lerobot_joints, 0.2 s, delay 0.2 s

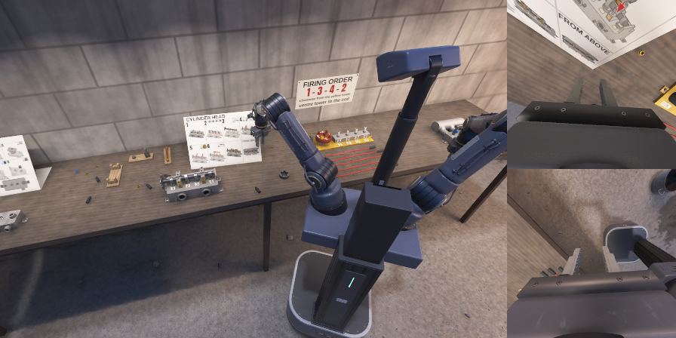R joints 29 11 9 105 -24 60 -100, 382 -386 185, 0 0 -100, -100 -1 0, 40. L joints 66 23 29 90 -32 58 29, 360 554 135, 2 4 -100, 82 -57 0, 31. Torso joints 575. Base. Camera -786 229 1037, 70 23 -68, 29 -96 -2
{"right_j1.pos": 29.2, "right_j2.pos": 10.8, "right_j3.pos": 9.0, "right_j4.pos": 104.8, "right_j5.pos": -23.8, "right_j6.pos": 59.5, "right_j7.pos": -99.7, "right_grip.pos": 36, "left_j1.pos": 66.2, "left_j2.pos": 23.2, "left_j3.pos": 29.0, "left_j4.pos": 89.6, "left_j5.pos": -32.1, "left_j6.pos": 57.6, "left_j7.pos": 29.0, "left_grip.pos": 28, "t1.pos": 575.0, "forward.pos": 0.0, "left.pos": 0.0, "turn_left.pos": 0.0}

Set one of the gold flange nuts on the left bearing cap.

{"right_j1.pos": 29.2, "right_j2.pos": 10.7, "right_j3.pos": 9.0, "right_j4.pos": 104.9, "right_j5.pos": -23.8, "right_j6.pos": 59.6, "right_j7.pos": -99.7, "right_grip.pos": 36, "left_j1.pos": 52.0, "left_j2.pos": 33.1, "left_j3.pos": 28.4, "left_j4.pos": 80.1, "left_j5.pos": -36.4, "left_j6.pos": 64.0, "left_j7.pos": 46.8, "left_grip.pos": 28, "t1.pos": 574.7, "forward.pos": 0.1, "left.pos": 0.0, "turn_left.pos": 0.0}
